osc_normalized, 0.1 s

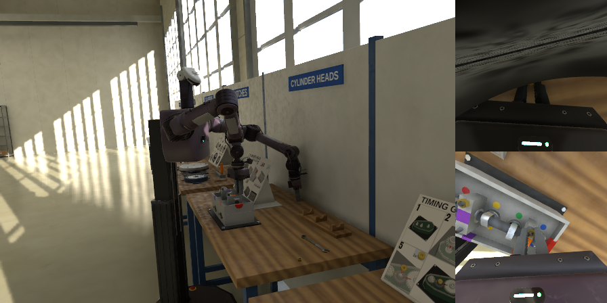R 326 -65 151, 0 0 -100, 88 -48 0, 12. L 598 285 15, 12 2 -99, 20 -98 0, 12. Base. Camera 697 -1633 579, -26 96 -13, 97 25 -6

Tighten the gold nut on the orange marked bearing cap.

[0.000, 0.000, 0.000, 0.001, -0.003, -0.324, 1.00, 0.000, 0.000, 0.000, 0.000, 0.000, 0.000, 1.00, 0.000, 0.000, 0.000]
